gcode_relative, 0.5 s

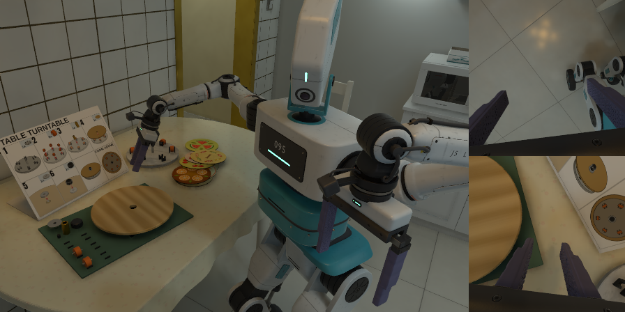R 391 -575 96, 38 -5 -92, -12 -99 0, 44. L 270 385 342, 0 0 -100, 0 -100 0, 128. Base. Camera 711 696 820, -46 -76 -47, -87 50 5

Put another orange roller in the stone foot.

T1 G91 G1 X68.3 Y119.1 Z-0.6 A0.3 B3.5 C8.1 S43.9
